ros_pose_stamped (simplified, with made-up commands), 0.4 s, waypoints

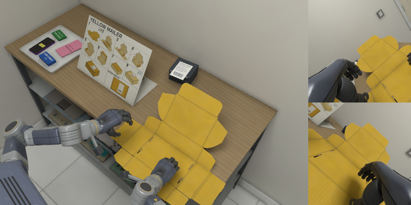R 524 -51 918, 32 3 -95, 94 15 32, 62, tips 15 8 124, 21 86 125, 4 85 126, -13 84 122, -27 86 110. L 513 148 1058, 45 -8 -89, -88 15 -46, 47, tips 15 -16 125, 21 -78 125, 4 -78 125, -12 -78 122, -28 -80 109. Base. Camera 96 -355 2011, 48 40 -78, 64 -77 0
right_pose: {position: {x: 0.5238, y: -0.0514, z: 0.9184}, orientation: {x: 0.643, y: 0.748, z: 0.117, w: 0.114}}
right_gripper: {position: 0.0622}
right_thumb: {thumb_x: 0.0148, thumb_y: 0.0081, thumb_z: 0.1242}
right_index: {index_x: 0.0209, index_y: 0.0860, index_z: 0.1253}
right_middle: {middle_x: 0.0041, middle_y: 0.0846, middle_z: 0.1256}
right_ring: {ring_x: -0.0125, ring_y: 0.0838, ring_z: 0.1218}
right_little: {little_x: -0.0270, little_y: 0.0860, little_z: 0.1097}
left_pose: {position: {x: 0.5129, y: 0.1485, z: 1.0577}, orientation: {x: -0.625, y: 0.745, z: -0.180, w: 0.150}}
left_gripper: {position: 0.0467}
left_thumb: {thumb_x: 0.0150, thumb_y: -0.0161, thumb_z: 0.1245}
left_index: {index_x: 0.0209, index_y: -0.0779, index_z: 0.1252}
left_middle: {middle_x: 0.0040, middle_y: -0.0777, middle_z: 0.1253}
left_ring: {ring_x: -0.0124, ring_y: -0.0779, ring_z: 0.1217}
left_little: {little_x: -0.0277, little_y: -0.0801, little_z: 0.1091}
base: {forward: 0.0000, left: 0.0000, turn_left: 0.000}

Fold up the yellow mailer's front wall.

right_pose: {position: {x: 0.5662, y: -0.0480, z: 0.9217}, orientation: {x: 0.559, y: 0.825, z: 0.060, w: 0.047}}
right_gripper: {position: 0.0640}
right_thumb: {thumb_x: 0.0149, thumb_y: 0.0074, thumb_z: 0.1242}
right_index: {index_x: 0.0209, index_y: 0.0865, index_z: 0.1252}
right_middle: {middle_x: 0.0041, middle_y: 0.0861, middle_z: 0.1256}
right_ring: {ring_x: -0.0126, ring_y: 0.0867, ring_z: 0.1219}
right_little: {little_x: -0.0270, little_y: 0.0894, little_z: 0.1090}
left_pose: {position: {x: 0.4911, y: 0.1220, z: 1.0173}, orientation: {x: -0.607, y: 0.753, z: -0.198, w: 0.159}}
left_gripper: {position: 0.0461}
left_thumb: {thumb_x: 0.0151, thumb_y: -0.0167, thumb_z: 0.1245}
left_middle: {middle_x: 0.0041, middle_y: -0.0784, middle_z: 0.1252}
left_ring: {ring_x: -0.0124, ring_y: -0.0776, ring_z: 0.1217}
left_little: {little_x: -0.0276, little_y: -0.0797, little_z: 0.1091}
base: {forward: -0.0003, left: -0.0001, turn_left: 0.000}
